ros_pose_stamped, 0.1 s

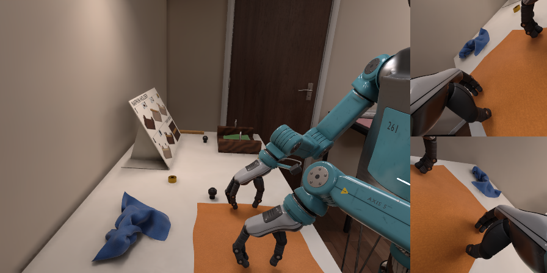R 480 -79 22, -1 -1 -100, 100 7 -1, 43, tips 15 18 124, 21 76 125, 4 76 126. L 480 137 23, -1 0 -100, -100 7 1, 44, tips 15 -17 124, 21 -76 125, 4 -76 126. Base. Camera 615 589 436, -1 -95 -30, -100 0 4
right_pose: {position: {x: 0.4799, y: -0.0793, z: 0.0222}, orientation: {x: -0.683, y: -0.730, z: 0.005, w: 0.002}}
right_gripper: {position: 0.0434}
right_thumb: {thumb_x: 0.0150, thumb_y: 0.0178, thumb_z: 0.1242}
right_index: {index_x: 0.0211, index_y: 0.0764, index_z: 0.1254}
right_middle: {middle_x: 0.0038, middle_y: 0.0761, middle_z: 0.1256}
left_pose: {position: {x: 0.4804, y: 0.1371, z: 0.0230}, orientation: {x: 0.681, y: -0.732, z: -0.005, w: 0.004}}
left_gripper: {position: 0.0440}
left_thumb: {thumb_x: 0.0147, thumb_y: -0.0173, thumb_z: 0.1243}
left_index: {index_x: 0.0214, index_y: -0.0763, index_z: 0.1252}
left_middle: {middle_x: 0.0040, middle_y: -0.0761, middle_z: 0.1255}
base: {forward: 0.0000, left: 0.0000, turn_left: 0.000}

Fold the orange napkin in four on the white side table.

right_pose: {position: {x: 0.4799, y: -0.0793, z: 0.0112}, orientation: {x: -0.683, y: -0.730, z: 0.003, w: 0.001}}
right_thumb: {thumb_x: 0.0151, thumb_y: 0.0176, thumb_z: 0.1242}
right_index: {index_x: 0.0211, index_y: 0.0764, index_z: 0.1253}
right_middle: {middle_x: 0.0038, middle_y: 0.0762, middle_z: 0.1255}
left_pose: {position: {x: 0.4805, y: 0.1371, z: 0.0120}, orientation: {x: 0.682, y: -0.732, z: -0.003, w: 0.003}}
left_gripper: {position: 0.0442}
left_thumb: {thumb_x: 0.0148, thumb_y: -0.0170, thumb_z: 0.1243}
left_index: {index_x: 0.0214, index_y: -0.0764, index_z: 0.1251}
left_middle: {middle_x: 0.0041, middle_y: -0.0768, middle_z: 0.1254}
base: {forward: 0.0000, left: -0.0001, turn_left: 0.000}
